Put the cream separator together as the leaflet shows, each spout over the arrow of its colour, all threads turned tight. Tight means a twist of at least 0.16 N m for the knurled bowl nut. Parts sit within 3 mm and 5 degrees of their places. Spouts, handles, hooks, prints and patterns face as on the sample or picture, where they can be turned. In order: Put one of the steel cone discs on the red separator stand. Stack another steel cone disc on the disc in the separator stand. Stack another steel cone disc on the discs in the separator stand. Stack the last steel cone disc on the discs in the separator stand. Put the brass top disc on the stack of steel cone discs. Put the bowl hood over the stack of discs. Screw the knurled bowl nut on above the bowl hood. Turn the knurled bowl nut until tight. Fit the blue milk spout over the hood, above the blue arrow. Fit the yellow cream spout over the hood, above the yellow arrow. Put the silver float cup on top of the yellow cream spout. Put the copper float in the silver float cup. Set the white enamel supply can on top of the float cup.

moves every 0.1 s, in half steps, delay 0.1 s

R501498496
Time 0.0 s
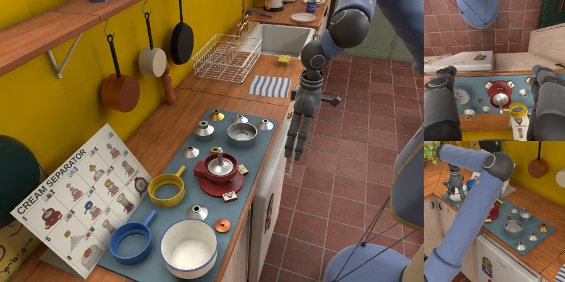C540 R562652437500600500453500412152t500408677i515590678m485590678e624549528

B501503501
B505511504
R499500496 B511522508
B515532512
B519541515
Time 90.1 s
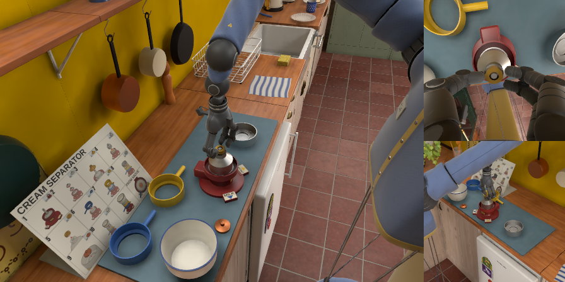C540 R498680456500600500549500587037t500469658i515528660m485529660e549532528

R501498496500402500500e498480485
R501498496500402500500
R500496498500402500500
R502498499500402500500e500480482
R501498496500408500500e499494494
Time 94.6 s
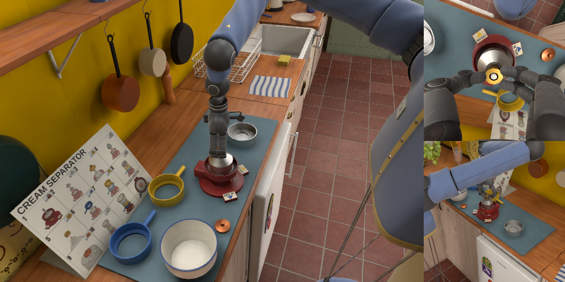C540 R498680456500600500477500403025t500473658i515520660m485521660e550555540

R499498496500596500500
R499498496502596500500
R500498498501594502500e504520509
R500498498500596502500
R500498498500592500500e504508507
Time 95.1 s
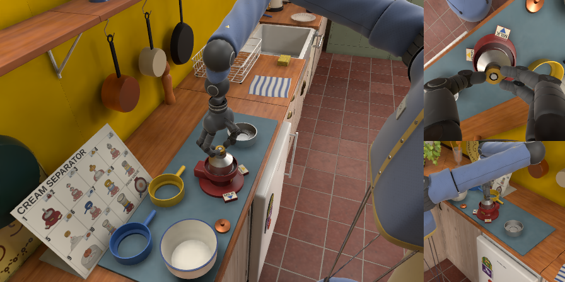C540 R497680456500600500410500456025t500473658i515520660m485521660e550559541

R500498498500576500500e502494500
R501498496500558500500e501482496
R503498497500532502500
hold
hold
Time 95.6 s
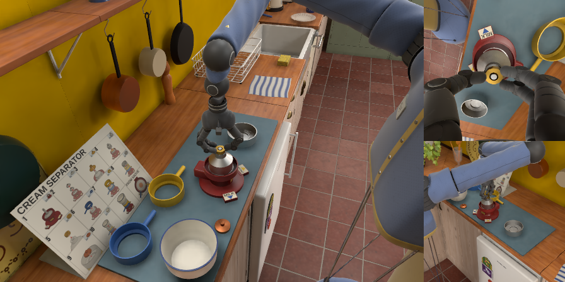C540 R497680456500600500400500508025t500474658i515520660m485521660e550558541

R502498499500496500500i500495497m500495498
R503498497500492500500t500503499i500498499m500498499
R503498497502478500500t500499500i500501500m500501500e499492496
R501498496502460500500t500498500i500502500m500502500
R501498496500434500500t500496500i500503500m500503500
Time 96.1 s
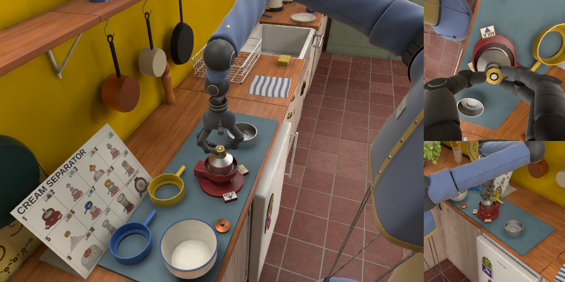C540 R498680456500600500400500496025t500473658i515521660m485522660e550557541

R500498498500412500500t500495500i500504500m500504500e502488499
R502498499500404500500t500498500i500507500m500505500
R501496496500402500500m500504500e500480492
R503496497500402498500
R501496496500402500500i500501500
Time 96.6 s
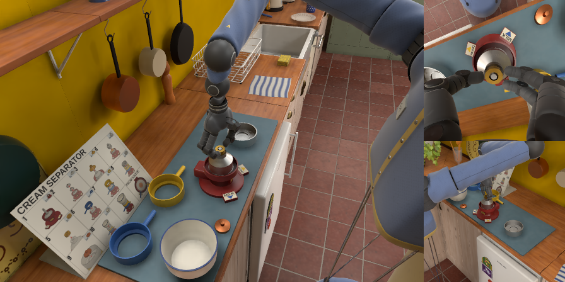C540 R497680456500600500435500424036t500470658i515528660m485528660e550553539

R501498496500402500500t500500501e501486496
R502498499500402500500
R503498497500400500500e500482492
R503496497500402500500
R503496497500402500500e500480490
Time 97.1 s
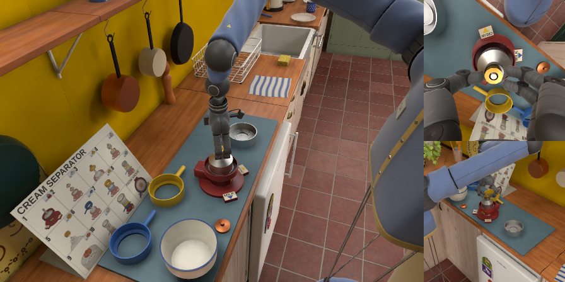C540 R498680456500600500522500402037t500469659i515529660m485528660e550548537

R502498499500402500500
R502498499500402500500
R500496498500402500500e499480487
R500496498500402500500
R501498496500402500500
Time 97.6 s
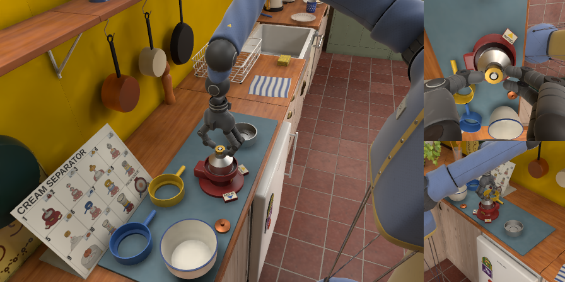C540 R498680456500600500586500450037t500469659i515529660m485528660e550542534

R502498499500402500500e500482490
R502496499500400500500
R500496498500402500500
R500498498500404500500e499480487
R500498498500402500500
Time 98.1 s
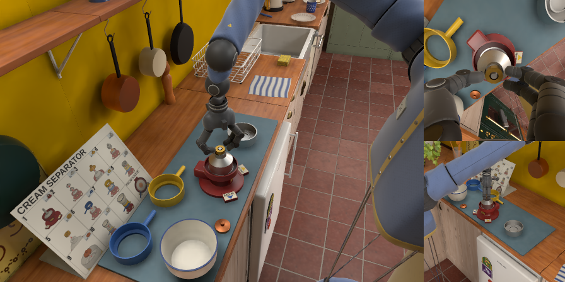C540 R498680456500600500589500546037t500469659i515529660m485528660e549536531

R501496496500402500500
R501496496500402500500e499480485
R500496498500402500500
R503498497500416500500e501514511
R502498499500434500500e504552540
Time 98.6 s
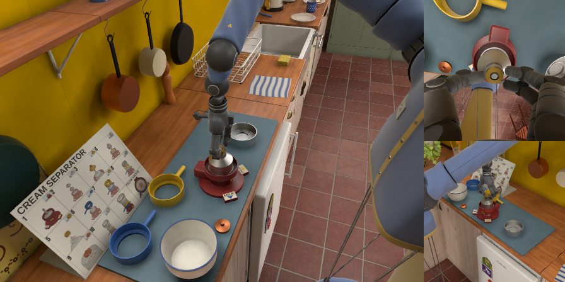C540 R498680456500600500518500598037t500469659i515529660m485528660e549529526

R502498500500462500500e503554538
R500498500500484500500
hold
hold
hold
